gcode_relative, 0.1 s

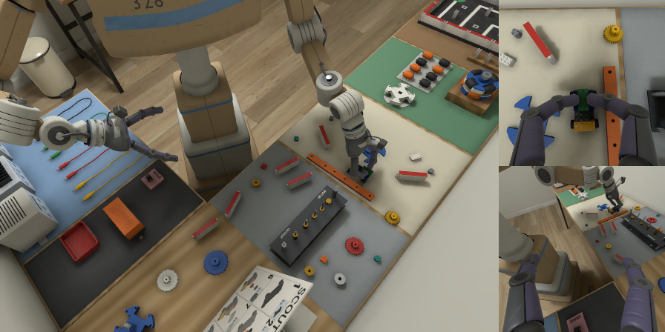R 304 -117 240, -15 82 -55, 98 8 -16, 126, tips 0 -74 146, 0 74 147. L 460 409 30, 43 27 -86, 54 -84 0, 10, tips 0 15 130, 0 -11 131. Base. Camera 842 12 865, -52 7 -85, 26 96 -8

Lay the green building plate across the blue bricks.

T2 G91 G1 X0.0 Y0.0 Z-1.0 A0.0 B0.0 C0.0 S0.0
